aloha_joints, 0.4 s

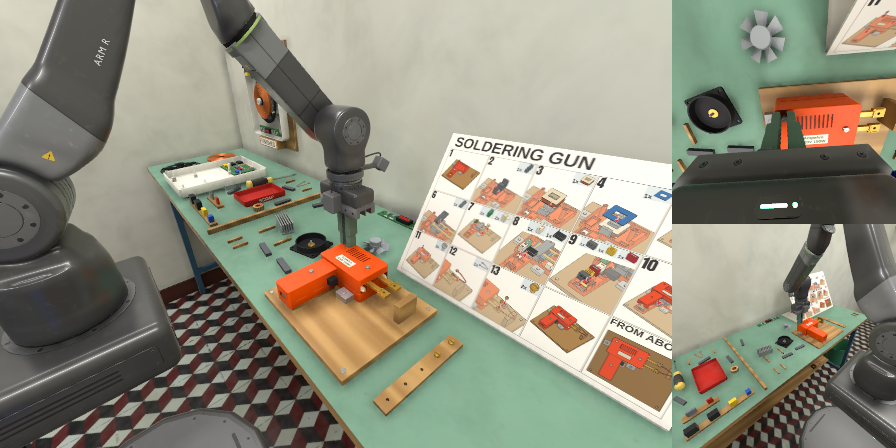R joints 6 45 94 0 41 -6, 518 -111 77, 0 0 -100, 1 -100 0, 8. Torso joints 487. Base. Camera 179 -540 402, 52 72 -47, 79 -61 -5
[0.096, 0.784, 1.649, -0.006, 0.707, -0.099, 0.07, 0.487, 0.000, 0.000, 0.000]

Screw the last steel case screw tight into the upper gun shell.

[0.097, 0.783, 1.651, -0.006, 0.708, 0.792, 0.00, 0.487, 0.000, 0.000, 0.000]
